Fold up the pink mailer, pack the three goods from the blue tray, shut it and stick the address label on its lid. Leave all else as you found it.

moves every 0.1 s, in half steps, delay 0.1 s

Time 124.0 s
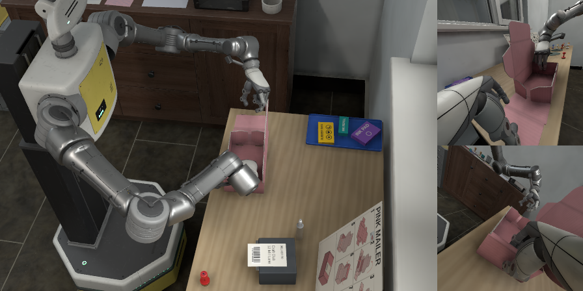C549 R501872524501599511512489599005t516537633i525558634m506559633r489547560e437793442 L510867607475589463438514577026t515479622i517421623m507453580r489457571e432842685

Rt500510497 L499510504508532480500i500501500r499500500
Rt500510497 L499508504508532480500t500500499i500498501r500500501
Rt500510497 L499508504508532480500
Rt500510497 L497510505508532480500i500499500
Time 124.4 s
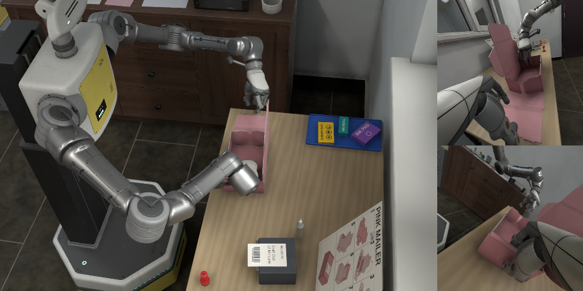C549 R501872524501599511512489599005t516537633i525558634m506559633r489547560e437793442 L511869608481595473460517590026t515479622i517420624m507453580r489457572e436839684

Rt500510497 L497510505508532480500
Rt500510497 L497510505508532480500
Rt500510497 L499508504510534479500
Rt500510497 L499510504510534479500
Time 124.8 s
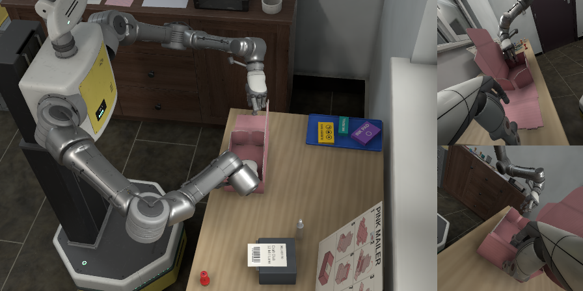C549 R501872524501599511512489599005t516537633i525558634m506559633r489547560e437793442 L511871609489598481481516597026t515479622i517420623m507453580r489457572e438838684

Rt500510497 L497510507508532480500
Rt500510497 L497512505506530480500
Rt500510497 L496520501503520487500
Rt500510497 L497528495
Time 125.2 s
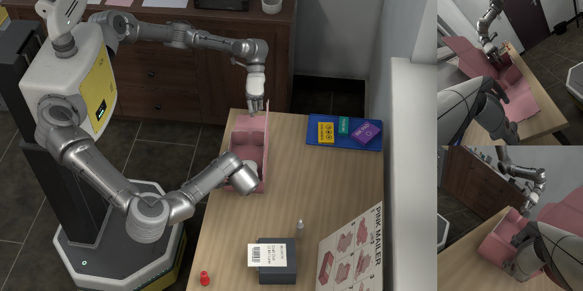C549 R501872524501599511512489599005t516537633i525558634m506559633r489547560e437793442 L511875611500599488507512599026t515479622i517420623m507453580r489457572e441836684

Rt500510497 L498534492
Rt500510497 L498532490
Rt500510497 L497520486
Rt499510497 L496506482
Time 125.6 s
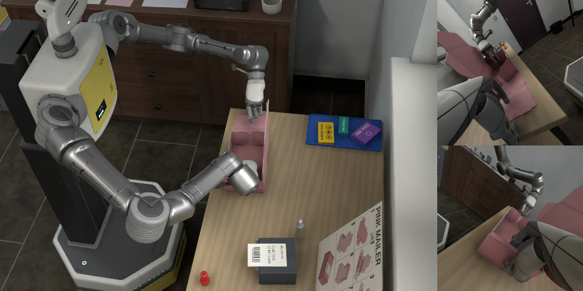C549 R501872524501599511512489599005t516537633i525558634m506559633r489547560e437793442 L511881609500599488507512599026t515479621i517420623m507453580r489457572e440839681

Rt499510497 L496500480t500500501
Rt499510497 L498500480
Rt499510497 L497490486496500501500
Rt499510497 L496480493492500500500
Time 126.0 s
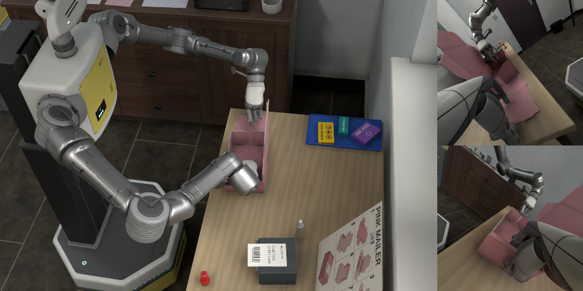C549 R501872524501599511512489599005t516537633i525558634m506559633r489547560e437793442 L510881606500599488507512599029t514482622i517420623m507453580r489457572e441839680

Rt499510497 L497474497488500501500t501496500
Rt499511497 L497468495486500501500t501495500
Rt499511497 L498464490486500501500t501494500
Rt499511497 L497462486486500501500t501493499
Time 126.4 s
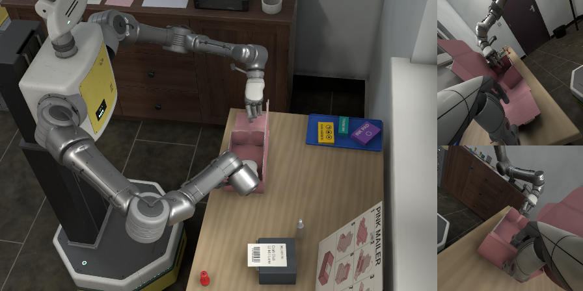C549 R501872524501599511512489599005t516537633i525558634m506559633r489547560e437793442 L510875605500598479507521598031t514484623i517420623m507453580r489457572e440839681

Rt499511497 L496464482484500501500t502492499
Rt499511497 L495466479484500501500t502490499
Rt499511497 L494470473482500502500t502489498
Rt499511497 L495476468482500502500t502488498
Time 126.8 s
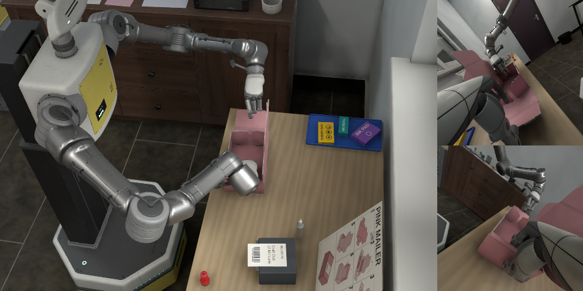C549 R501872524501599511512489599005t516536633i525558634m506559633r489547560e437793442 L510868601499595469507531595031t514484623i517420623m507453580r489457572e440840681

Rt499511497 L494490464484502501500t502487498
Rt499511497 L492506463486502501500t502488500
Rt499511497 L493522467490500502500t502490501
Rt499511497 L492534473
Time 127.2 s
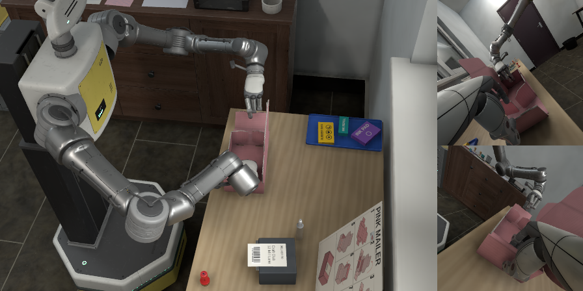C549 R501872524501599511512489599005t516536633i525558634m506559633r489547560e437793442 L510865596499592462507538592017t517470618i517420623m507453580r489457572e440841679

Rt499511497 Lt499505504
Rt499511497 L497512495t499508503
Rt499511497 L498498500498500498500t499507502
Rt499511497 Lt499507502
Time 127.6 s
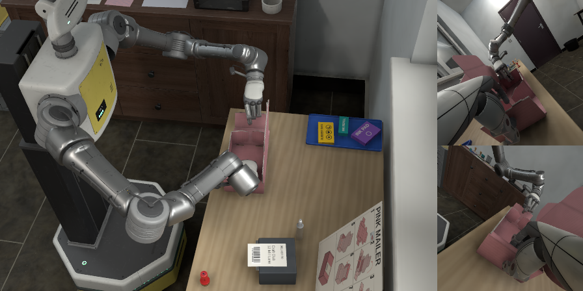C549 R501872524501599511512489599005t516537633i525558634m506559633r489547560e437793442 L509869594498592460507540592022t516475622i517420623m507453580r489457572e439844677

Rt499511497 Lt499505501
Rt499511497 Lt499504501
Rt499511497
Rt499511497 Lt500501500
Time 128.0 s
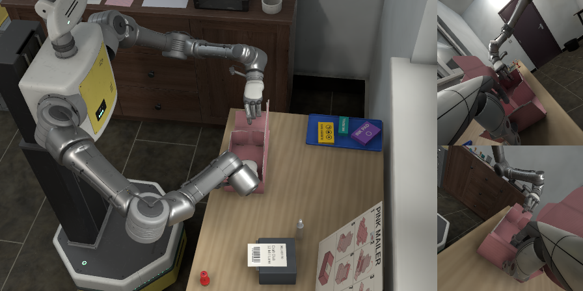C549 R501872524501599511512489599005t516537633i525558634m506559633r489547560e437793442 L509869594498592460507540591028t514481623i517420623m507453580r489457572e439844677

Rt499511497
Rt499511497 Lt500499499
Rt499511497 L498498500502500500500t500501500i500502500
Rt499511497 L500500500506500501500i500505500
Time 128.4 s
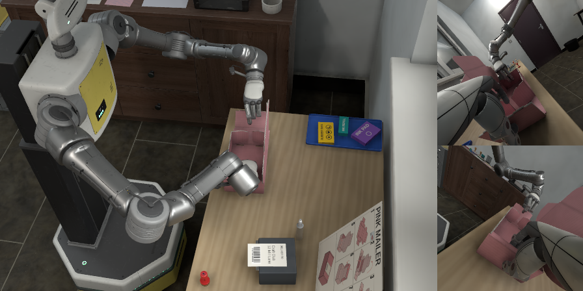C549 R501872524501599511512489599005t516537633i525558634m506559633r489547560e437793442 L509869594498592460507540592028t514482623i517420623m507453580r489457572e439844677

Rt499511497i499496499m500499500 L500500502510500500500
Rt499511497 L501500504514500499500i500505500
Rt499511496 L499500504514500499500i500505500
Rt499511496 L501498504514500499500i500505500
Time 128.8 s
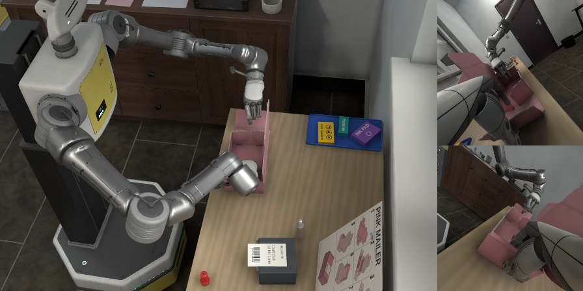C549 R501872524501599511512489599005t516537633i525558635m506559634r489547560e437793442 L509870595499595468507532595027t514483623i517427623m507453580r489457572e441842678

Rt499511496 L501500504514500497500i500505500
Rt499510497 L500500502514502499500i500505500
Rt499510497 L498500502514502499500i500505500
Rt499510497 L501498504514500499500i500505500
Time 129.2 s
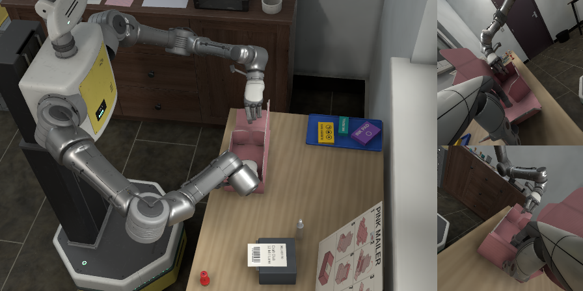C549 R501872524501599511512488599005t516537633i525558635m506559634r489547560e437793442 L510870596499597477508523597024t514483623i518432624m507453580r489457572e443840678

Rt499510497 L499500504512500497500i500505500
Rt499511497 L498500502506500499500i501505500
Rt499510497 Li501505500
Rt499510497 Li501505500
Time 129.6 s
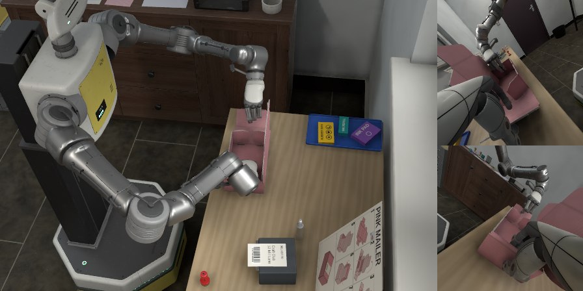C549 R501872524501599512512488599005t516537633i525558635m506559634r489547560e437793442 L510870597500599483508517598021t514483623i519437624m507453580r489457572e444838678

Rt499510497 L500498498i500505500
Rt499510497 Li500505500
Rt499510497 L499492496502500500500t500494499i500503498r500500499
Rt499510497 L495476489506500501500t501485497i502510493m500500497r500500497
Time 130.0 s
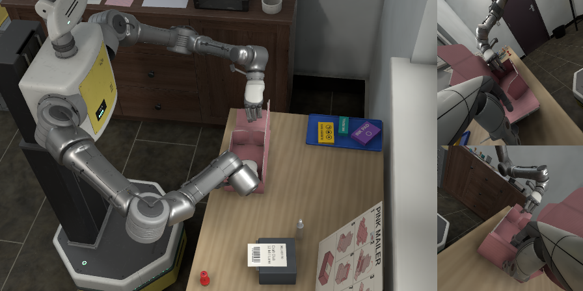C549 R501872524501599512512488599005t516537633i525558635m506559634r489547560e437793442 L510870596500599484508516598017t514482623i519444624m507453580r489457572e445838678

Rt499510497 L496462480510500500500t502477494i504516488m500500496
Rt499510497 L494456473514500499500t502477493i504517488r500500497
Rt499510497m500498499 L495458468514500499500t500484496i502510494m500500497r500500497e534486476
Rt499510497 L492460465514500499500t502478494i503515492m500500497r500500497
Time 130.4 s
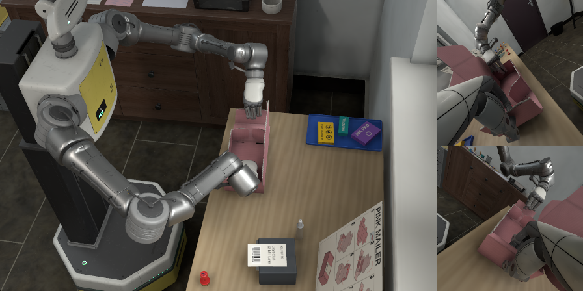C549 R501872524501599512512488599005t516537633i525558635m506558633r489547560e437793442 L509862592500600492508507599000t517469620i522454617m507453576r489457568e450834676

Rt498510497m500499499 L493464461512500497500t502478493i503515491m500500497r500500497
Rt499511497 L492468455512500497500t502477492m500500497r500499497
Rt499511497 L491474451512502499500t502476491i504515487m500500497r500499497
Rt499512497 L488478447512502499500t502475491i504517486m500500497r500499497
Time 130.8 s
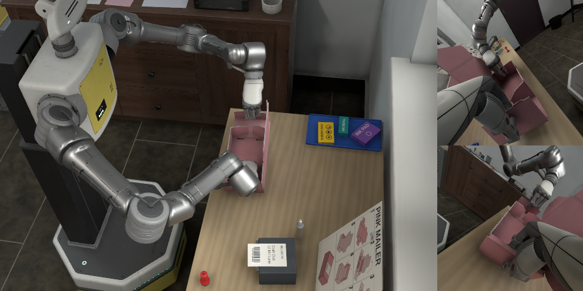C549 R501872524500599512512488599006t516535633i525557634m506558633r489547560e437793442 L508856584502600503508497600002t516471622i521453621m507453572r489456564e457831670

Rt499512496 L490484445512502499500t502475491i504517484m500499497r500499497
Rt499513496i500499499 L490490443512500499500t503474491i505518483
Rt500513496 L490494447510500500500t503473492i505519482m500499498r500499499
Rt499513497i499496499m500498500 L493496469t502475492i504516485m500499499r500498499
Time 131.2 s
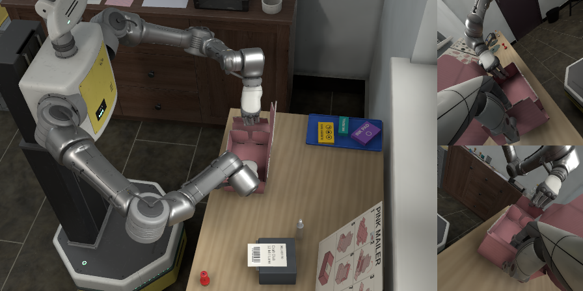C549 R501872524501599512512488599006t516536633i525558634m506558633r489548561e437793442 L507853575503599513507487599000t516470622i522455619m507452568r489455561e465829661

Rt499513496 Lt502476492i504515488
Rt499513496 L498502498t502477491i504515487
Rt499513496m500498499 Lt502477492
Rt499513496 Lt502477492
R496506501504504501500t499513496 Lt502477492
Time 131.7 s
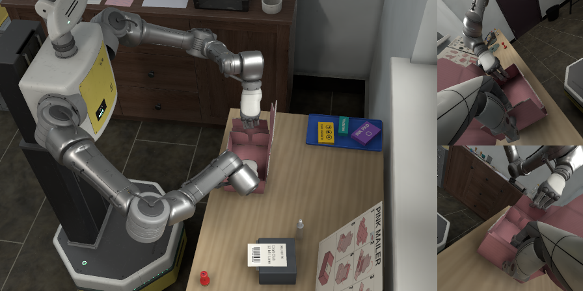C549 R501872524501599511512489599005t516536633i525557635m507558633r489548561e437793442 L506853573503599513507487599000t516469622i522455619m507452568r489453560e465829660

R496508499510510500500t499513496 Lt502477492
R494512499515512501500t499513496 Lt502477492
R494518499511510502500t499513496 Lt502477492
R494526499t499514496i500497499 Lt502477492
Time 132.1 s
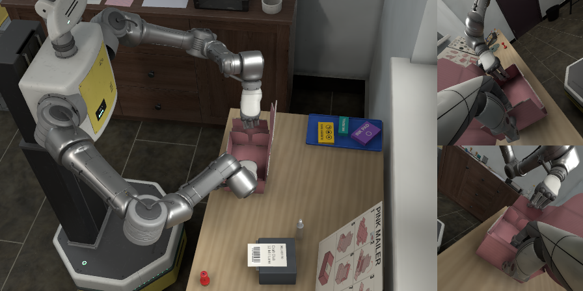C549 R501872524503599517517483597006t516535634i525556635m507558633r489548561e435795440 L506853573503599513507487599000t516469622i522455619m507452568r489453560e465829660

R494532499t501514496i500496498 Lt502477491
R494536499505502503500t501514496 Lt502477491
R494540501t501514496 Lt502477491i504516486
R494542499t501514496 Lt502477491
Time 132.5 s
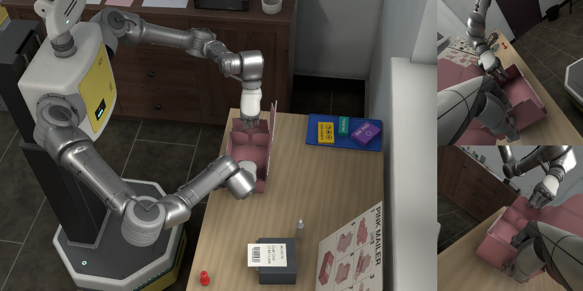C549 R501873525505599517517483597006t516534634i525555634m507557633r489548561e435795440 L506853573503599513507487599000t516469622i522455619m507452568r489453560e465829660

R494544499t501515496 Lt502477491
R494546499t501515497 Lt502477492
Rt501515497 Lt502477492
R491540498t501516496 L497504497t502477492
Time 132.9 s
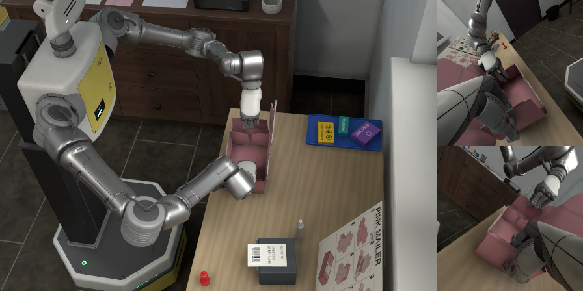C549 R501873525506599516517483597007t515532634i525554633m507556633r489548560e435796441 L506853573503599513507487599000t516469622i522455619m507452568r489453560e465829659

R491530498t502517496 L498506492t502477492
R491522498t502517496 L497506486t502477492
R493512497t502516496e501512504 L497508484t502477492
R494506499t502516496i499499500 L497508486498502502500t502477492
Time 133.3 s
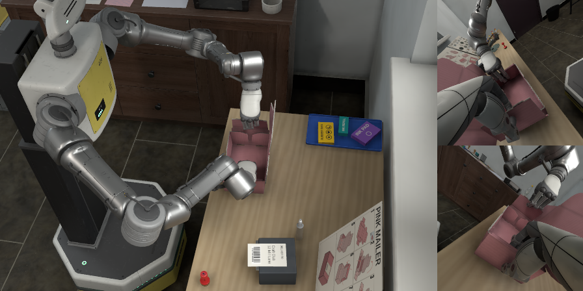C549 R501873525505599516517483597007t515532634i525554633m507556633r489548561e435795440 L506853572503599513507487599000t516469622i522455619m507452568r489453560e466829658

R494504499t501516496 Lt502477492
Rt501516495 L497508497t502477493
Rt501515496 Lt502477493
R494506501t501515496i500497499 Lt502477493
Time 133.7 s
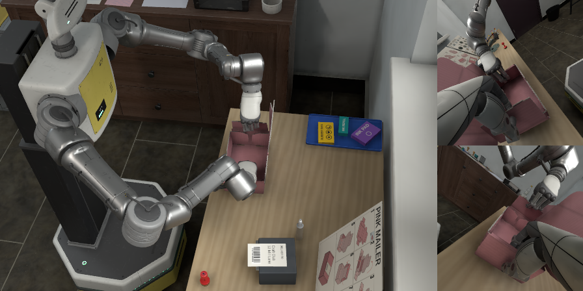C549 R501873525504598517517483597007t516533634i524555634m507556633r489548561e435795440 L506853571503599514507486599001t516470621i522454619m507451568r489453560e466829657

Rt502520493i499494497m500497498 Lt502477492
R494502499507502503500t503532487i498489494m499492495r500498500 Lt502477492i504516485
R493500495511502502500t504536484i497487493m499490494 Lt502477492
R495496495513502501500t504537484i496486494m499489495 Lt502477493
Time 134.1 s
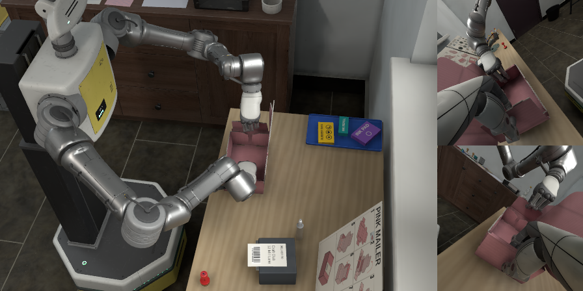C549 R500873525504598519517481597005t516533634i525554633m506555632r488548561e434795440 L506853570503599514507486599001t516470621i522455619m507451568r489453560e466829657

R497494495513502501500t504537484 Lt502477493
R499494496t504537484r501499499 Lt502477493
Rt504537484i502484493 Lt502477493
Rt504537483i502484492 Lt502477493
